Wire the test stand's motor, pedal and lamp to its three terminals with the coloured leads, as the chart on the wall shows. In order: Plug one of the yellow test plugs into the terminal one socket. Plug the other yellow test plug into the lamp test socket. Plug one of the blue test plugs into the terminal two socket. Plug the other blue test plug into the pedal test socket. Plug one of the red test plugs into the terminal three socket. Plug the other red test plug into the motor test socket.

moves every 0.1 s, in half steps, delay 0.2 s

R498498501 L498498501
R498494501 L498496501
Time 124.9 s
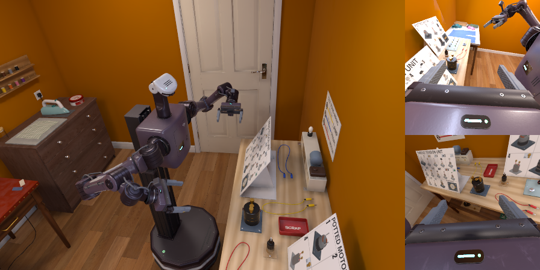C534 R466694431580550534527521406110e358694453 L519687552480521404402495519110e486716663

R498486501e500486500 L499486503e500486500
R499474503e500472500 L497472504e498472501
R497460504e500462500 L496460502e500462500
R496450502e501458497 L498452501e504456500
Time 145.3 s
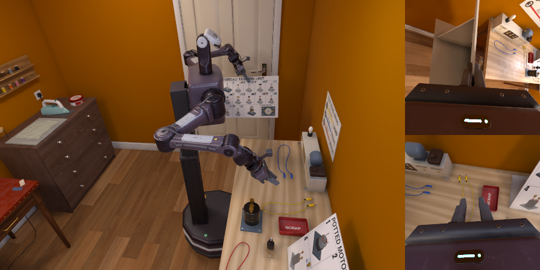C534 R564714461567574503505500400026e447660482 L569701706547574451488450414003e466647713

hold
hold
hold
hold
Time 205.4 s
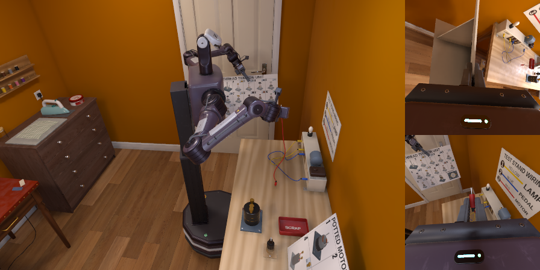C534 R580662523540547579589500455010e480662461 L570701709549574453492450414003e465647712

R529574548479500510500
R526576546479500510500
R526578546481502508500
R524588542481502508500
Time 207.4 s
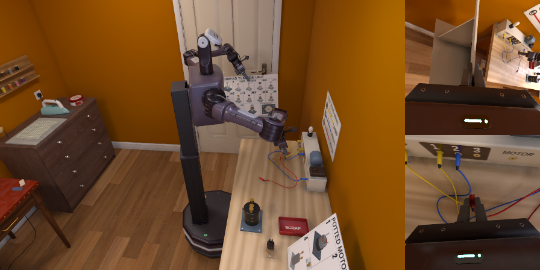C534 R603757555532595496487501401010e563664490 L570701710549574453492450414003e465647712

R527526489
R515512493
hold
R498498498
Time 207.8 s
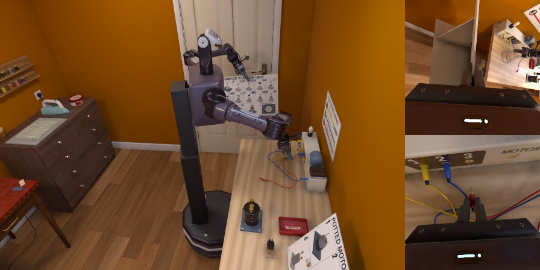C534 R609764554531595492478499403010e566666495 L570701709549574453492450414003e465647712

hold
hold
hold
hold
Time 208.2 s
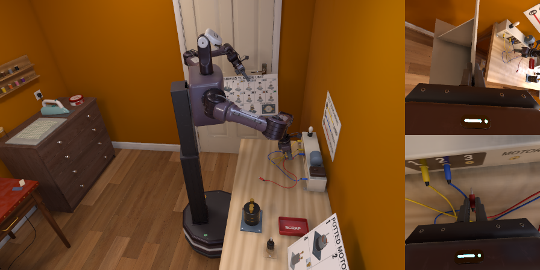C534 R609764554531595493478499402010e566666495 L570701710549574453492450414003e465647712

R497498494
hold
hold
hold
R516498495
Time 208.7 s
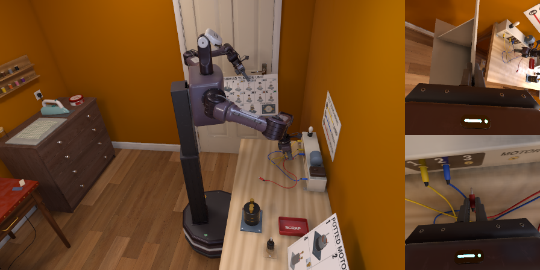C534 R609764554531595493478500402010e565666494 L570701709549574453492450414003e465647712

R531498491500500498500
R537496490500500496500
R537496490499500494500
R529498491
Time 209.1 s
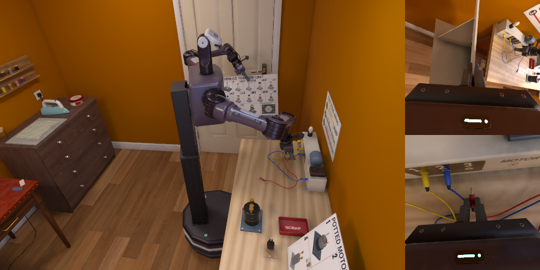C534 R613764553531595492478499402010e566666495 L570701709549574453492450414003e465647712

R520498494
R516498495
R516498495
R518498494
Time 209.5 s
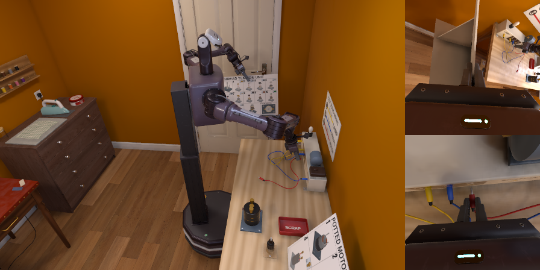C534 R620763551533594492478500402010e567666496 L570701709549574453492450414003e465647712

R522498494
R525498492
R525498492
R525500492
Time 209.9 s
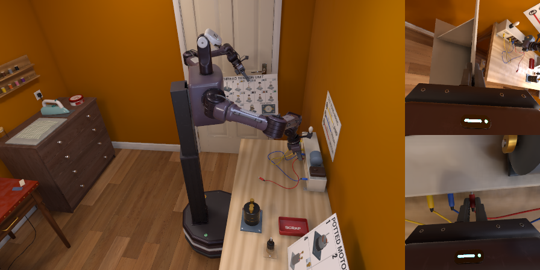C534 R623763551533594492478499402010e567666497 L569701709549574453492450414003e465647712

R516498495
R506498497
R496498498
R494498499
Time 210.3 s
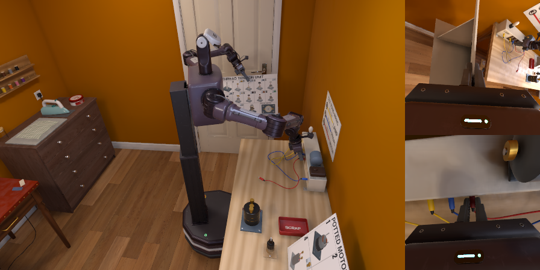C534 R624763550532595492478499402010e567666498 L569701710549574453492450414003e465647712

hold
R494498499
hold
R494498499500500500516
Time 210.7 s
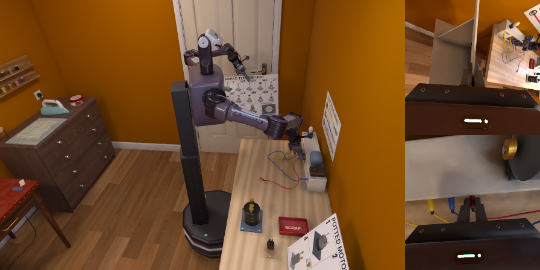C534 R624763551533594492478499402010e567666497 L570701709548574453492450414003e465647712

hold
hold
hold
hold
R496498498
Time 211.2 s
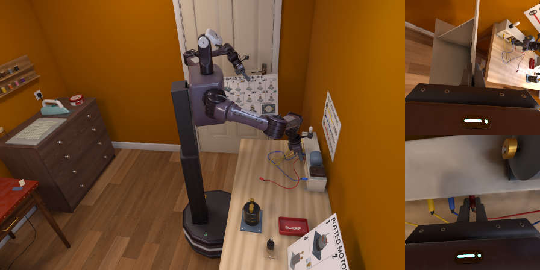C534 R624763551534594492478500402013e567666497 L570701709549574453492450414003e465647712

R496496498
R488486501
R474472502500498500504
R450452505500492500500
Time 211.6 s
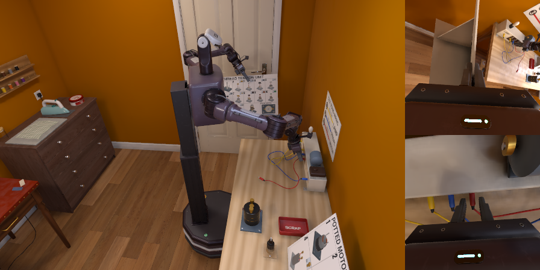C534 R623763551533594492478499402026e567666497 L570701709549574453492450414003e465647712

R434444502500484500500
R435460490500466500500
R439484476500448500500e454476436
R447498469500438500500
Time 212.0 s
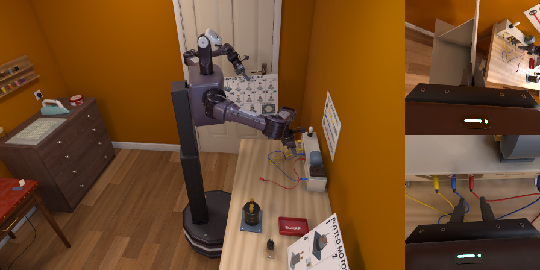C534 R610752551534594497492499400030e562661488 L570701710549574453492450414003e465647712

R451506469500436500500
R453508470500438500500
R451506471498438500500
R449506471498436500500
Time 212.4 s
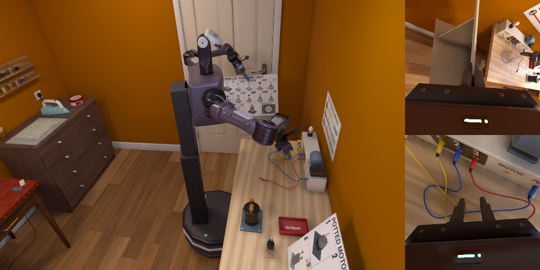C534 R601753545533594510533499406030e552658476 L570701709549574453492450414003e465647712

R449508469500436502500
R451508467500438502500
R451506467500438500500
R449506467498438500500
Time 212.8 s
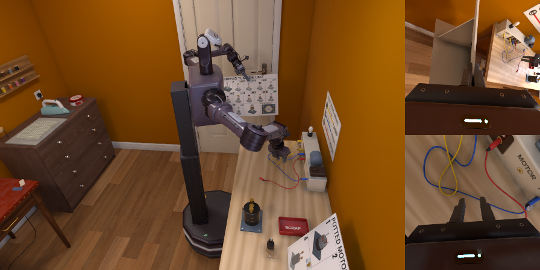C534 R589755538523594525577498436030e535657465 L570701709549574453492450414003e465647712

R449506467498438500500
R449506467498438502500
R448508465498436502500
R448508465498436502500
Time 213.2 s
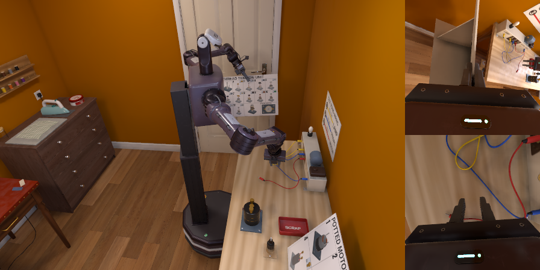C534 R579756532511595531596498473030e528656462 L570701709549574453492450414003e465647712

R448508465498438502500e494492497
R453506466500446502500
R459504472500452500500
R470504479498464500500
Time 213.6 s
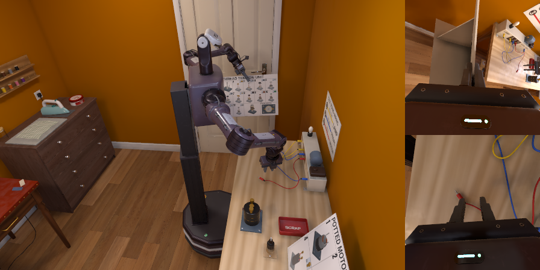C534 R567758524493595531597499525030e523655460 L570701709549574453492450414003e465647712

R480502484498478500500
R489502491500488500500
R496500496
hold
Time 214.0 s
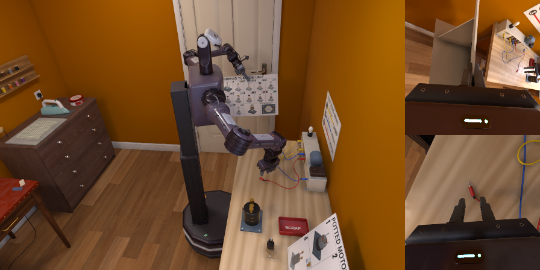C534 R563758521487595528590499543030e522655460 L570701709549574453492450414003e465647712

hold
R496512504
R495528509
R493542513
R491548515
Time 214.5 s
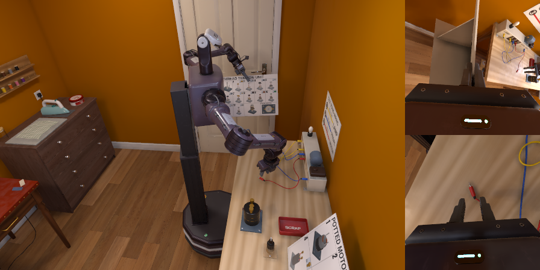C534 R562759521487595528590499544030e523655460 L570701709549574453492450414003e465647712

R493542513
R495530507500500500500
R496524502
R496520502
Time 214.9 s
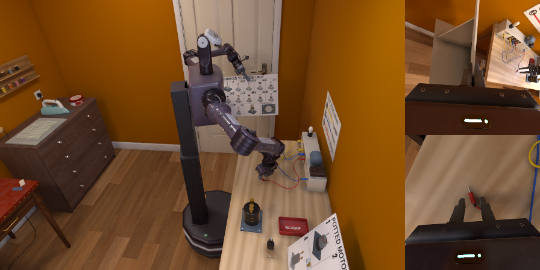C534 R561769524487595528590500544030e529658462 L570701709549574453492450414003e465647712

R498512500
hold
hold
R498500498500500500470
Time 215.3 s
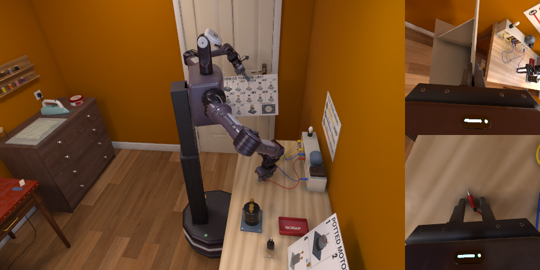C534 R561773525486595528590500544030e531659463 L570701709549574453492450414003e465647712

hold
hold
hold
hold
hold
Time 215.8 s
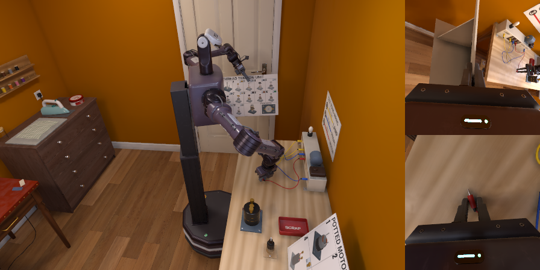C534 R561773525487595528590500543012e532659463 L570701709549574453492450414003e465647712

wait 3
R498480498
R500458498500502500500
R508440501500514500500
R515432505500528500500
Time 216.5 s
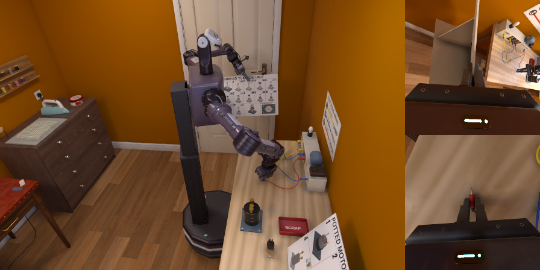C534 R561772525486595528590500544011e531659463 L570701709549574453492450414003e465647712

R525454508500544500500
R533484511500558500500
R537498513500564500500e500496498
R537498511502564500500e502496500
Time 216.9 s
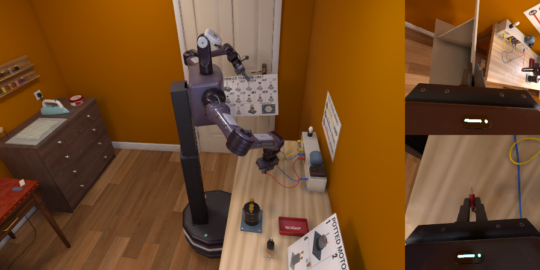C534 R565759526494595530598500518011e524656460 L570701709549574453492450414003e465647712

R537496511502564498500
R535498509500566498500
R535498509500566500500
R535498509500564500500
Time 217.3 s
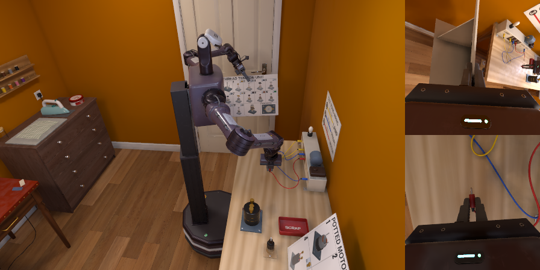C534 R573759529508595530597500475011e524656460 L570701709548574453492450414003e465647712

R537498507500564498500
R535498507500564500500
R533496507500564500500
R533496505500564500500
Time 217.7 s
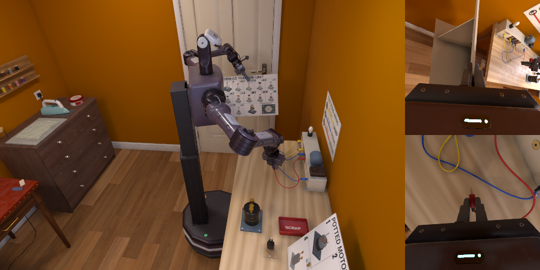C534 R582759531521595522573500431011e528657462 L570701709549574453492450414003e465647712

R533498505500564500500e555502529
R533498505500566500500
R533496505500566500500
R533500505498562500500
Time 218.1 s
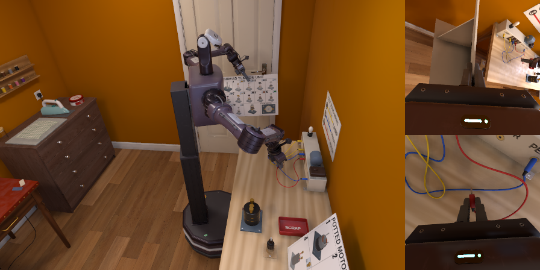C534 R589759533529595510532500405011e538658466 L570701709549574453492450414003e465647712

R538510500498550500500
R544518496500538498500
R537522492500520500500
R529520491
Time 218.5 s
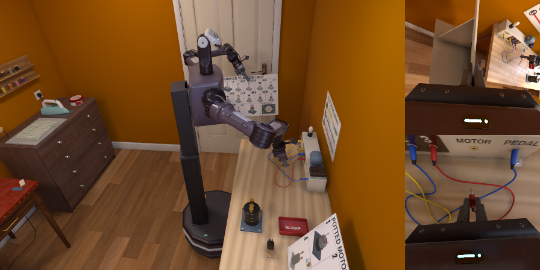C534 R598759534530595495487499401011e550660475 L570701710549574453492450414003e465647712

R515512493
R504504496502500498500
R498498498
hold
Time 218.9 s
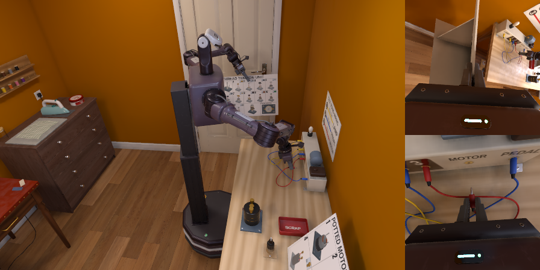C534 R605764533530595493478499402011e553663478 L570701709549574453492450414003e465647712

hold
R516500495
R531500491
R537500490
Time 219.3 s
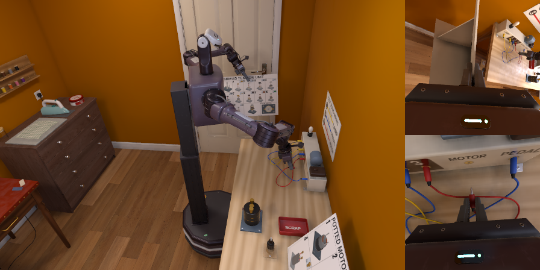C534 R605764533530595493478500402011e553663478 L570701709549574453492450414003e465647712

R537498490
R527498491
R519498492
R516498495e511494511
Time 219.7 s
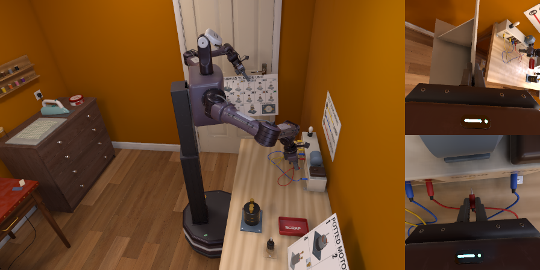C534 R614764531530595493478500402011e555663480 L570701709549574453492450414003e465647712

R516498495
R517498492
R522498494
R526498494
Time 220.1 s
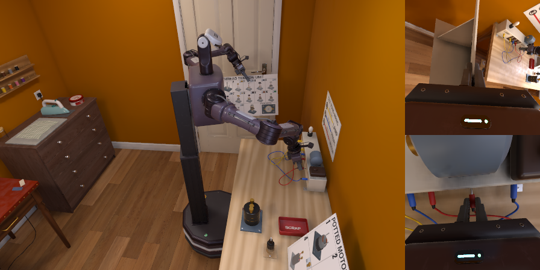C534 R617764530530595493478500402011e557662481 L570701709549574453492450414003e465647712

R525498492
R525500492
R516500495
R506498497
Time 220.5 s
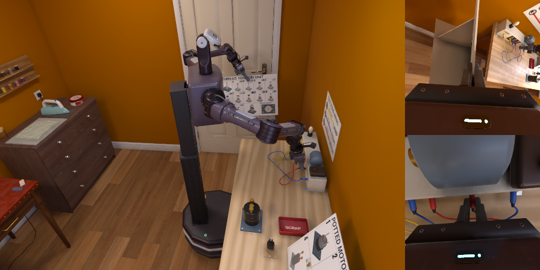C534 R619764530528596494479500402011e558662483 L569701710549574453492450414003e465647712

R496498498
R494498501
R494498501
hold
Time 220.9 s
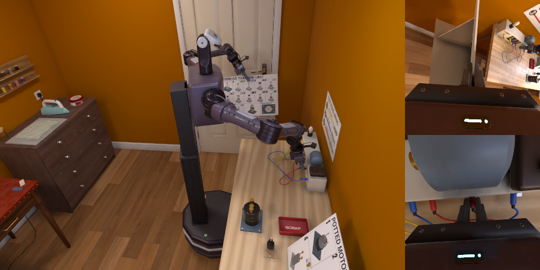C534 R619764530530595493478500402011e558662482 L570701709548574453492450414003e465647712

hold
R494498499500500500515
hold
hold
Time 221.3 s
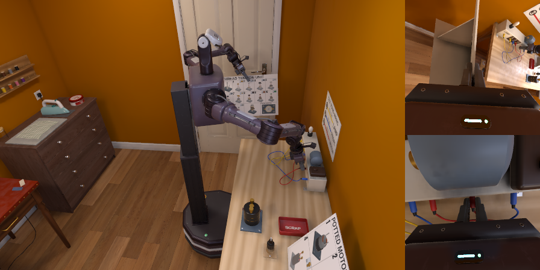C534 R619764530530595493478500402011e557662482 L570701709549574453492450414003e465647712

hold
R496496498 L497496492500502498500
R486486501 L500496476500508498500
R470468503 L500494454498514500500
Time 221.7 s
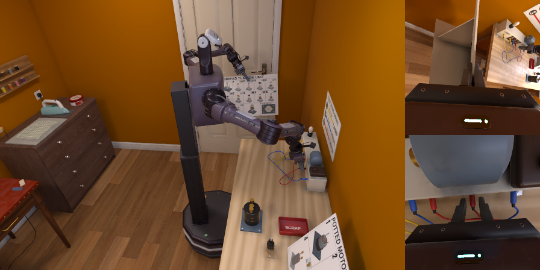C534 R619763530530595493478500402026e557662482 L570701710549574453492450414003e465647712

R450448499500498500500 L501492422498522500500
R434434486500496498500 L500490396500532500500e527508513
R429438452500494496500 L500488377500538500500e540510518
R430450418499492494500 L501488367498540498500e548510520
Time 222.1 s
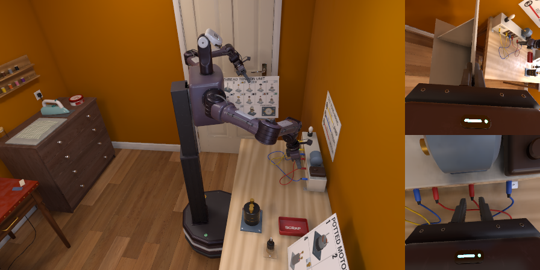C534 R611755530531595493479500402026e551658475 L570700697542573447480450416003e468647713

R432460400499490494500 L501490365498540498500
R434462396499490494500 L501488367500540500500
R436464396499488494500 L500492369500540500500
R436464398499488494500 L500494371498538500500
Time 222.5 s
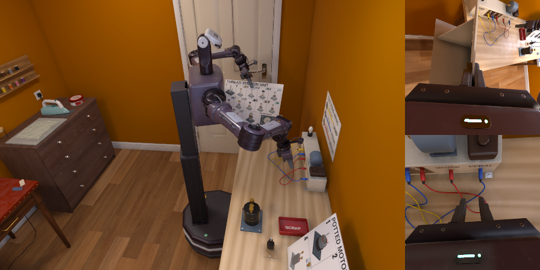C534 R598745515535594494484500401026e531654463 L571699672526573437458450424003e476649716

R436464398499490492500 L498492372498538500500
R438462397499490492500e343502517 L496492374498538500500
R436464396499488494500e359508534 L496494374498536500500
R436464400499488494500e379506540 L496494374498534498500e628508474
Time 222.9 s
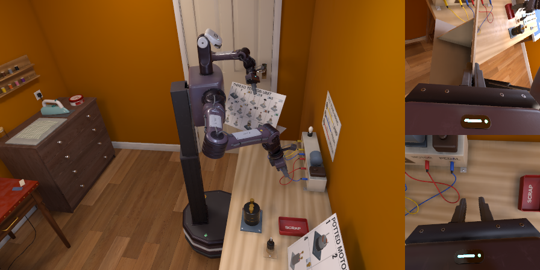C534 R584737493540592497493500400026e494653457 L572698643506574433438450440003e497651720

R441466407499490492500e404500543 L494496372498534498500e631504459
R448472419499492494500e431498537 L492498374498534500500
R462478439500494496500 L492498376498534500500
R476484462500496498500 L494496376498534500500
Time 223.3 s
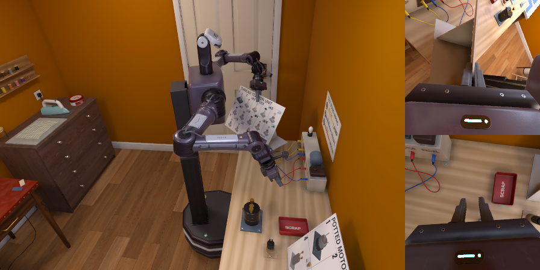C534 R569728468546589501502500400026e463654468 L571697611486574434422451462003e533654710

R486492481 L494496376498534500500
L492496376498532500500
L490498376500532500500
L490496378500534500500
